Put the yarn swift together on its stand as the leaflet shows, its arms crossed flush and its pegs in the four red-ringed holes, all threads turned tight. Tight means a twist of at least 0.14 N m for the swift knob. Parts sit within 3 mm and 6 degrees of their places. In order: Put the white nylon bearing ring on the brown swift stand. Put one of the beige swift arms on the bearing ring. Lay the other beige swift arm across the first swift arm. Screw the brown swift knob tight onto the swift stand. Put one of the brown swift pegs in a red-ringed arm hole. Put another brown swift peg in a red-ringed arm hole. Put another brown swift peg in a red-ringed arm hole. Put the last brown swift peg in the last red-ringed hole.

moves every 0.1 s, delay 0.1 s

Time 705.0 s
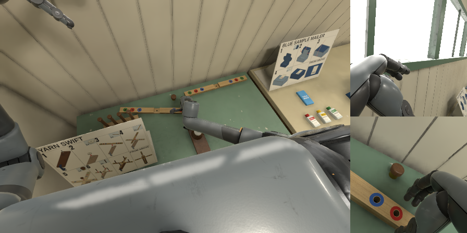C564 R512685354498600504499496600049t517513624i526579625m506579625r485579621e581610275 L443538340581556515487543411096t517513622i529394623m506393625r482393621e399594257 E486564

R459481497504500502500e480506505
R454489499502500501500e471507509
R455495500499500500500e465507512
R459500500497500498500e464505513
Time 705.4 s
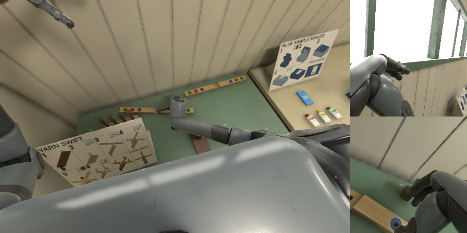C564 R494679354496600507500493600049t517514624i526579625m506579625r485579621e570613278 L443538340581556515487543411096t517513622i529394623m506393625r482393621e399594257 E486564

R468506500495500497500e467502512
R477510499494500497500e472500510
R488507499
hold
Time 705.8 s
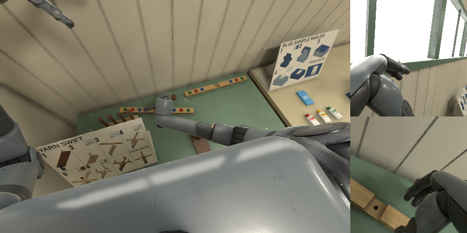C564 R484682353500600500500500600049t517514624i526579625m506579625r485579621e559614282 L443538340581556515487543411096t517513622i529394623m506393625r482393621e399594257 E486564

hold
hold
R500500500
hold
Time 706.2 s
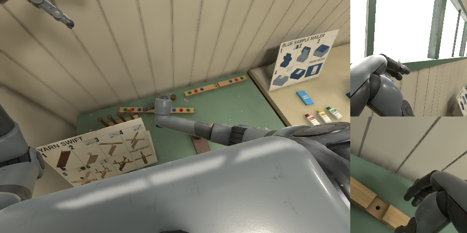C564 R484682353500600500500500600049t517514624i526579625m506579625r485579621e559614282 L443538340581556515487543411096t517513622i529394623m506393625r482393621e399594257 E486564

R499507501
R499519503
R499526503
R500525501
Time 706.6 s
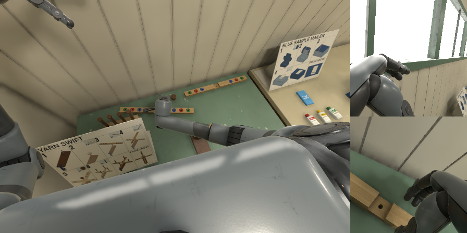C564 R483689354500600500500500600049t517514624i526579625m506579625r485579621e556614283 L443538340581556515487543411096t517513622i529394623m506393625r482393621e399594257 E486564

R500518500
R500509500
hold
hold
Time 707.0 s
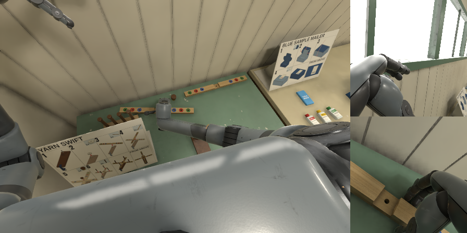C564 R483694354500600500500500600049t517514624i526579625m506579625r485579621e554614283 L443538340581556515487543411096t517513622i529394623m506393625r482393621e399594257 E486564

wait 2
Rt500503500i500496500m500497500r500497500
R501499500t500509500i499491500m500491500r501491500
Rt500512500i499487500m500488500r501488500
Rt500501500i500498500m500499500r501493500
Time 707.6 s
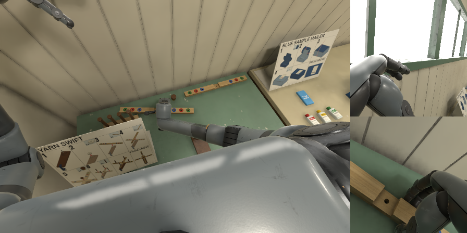C564 R484694354500600500500500600034t517521624i526571625m506571625r485571621e554614282 L443538340581556515487543411096t517513622i529394623m506393625r482393621e399594257 E486564

R500500499t501511497i500494498m500498498r500497499
Rt503526492i499486495m500494497r500496499
Rt504537486i498479493m500490497r501493498
R500499500
Rt504536486i498478493m500489497
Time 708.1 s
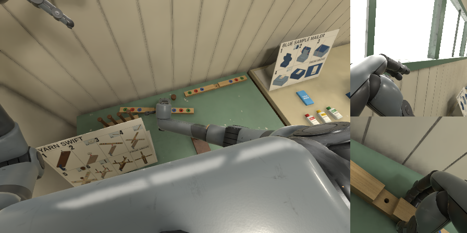C564 R484694354500600500500500600030t517524623i526570624m506570624r485570621e554614282 L443538340581556515487543411096t517513622i529394623m506393625r482393621e399594257 E486564

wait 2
R500498501t504534487i498479493m500490497
Rt503533488i498480494
Rt503531489m500491497
Ri498481494r500494498
Rt503530490i499481495
R501495499t503529490i499482495m500492498
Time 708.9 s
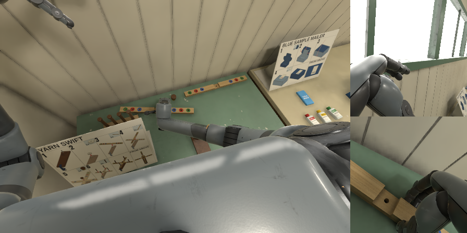C564 R484694354500600500500500600030t517523623i526570624m506570624r485569621e554614282 L443538340581556515487543411096t517513622i529394623m506393625r482393621e399594257 E486564

R501487499r500495499
R508479501503501499500t502528491
R520472504508502499500i499483495e525499497
R533470504511503499500e537498493
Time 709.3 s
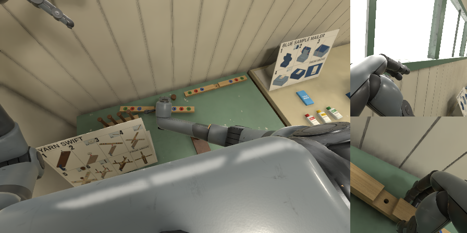C564 R486687355501600503501497600030t517523623i526570625m506570624r485570621e560614281 L443538340581556515487543411096t517513622i529394623m506393625r482393621e400594257 E486564

R543471502512502499500t502527491e544496488
R549474497511500499500t502527492e549493483
R550475492508498500500t502526492e551489481
R548477486505496500500t502527492e552484479
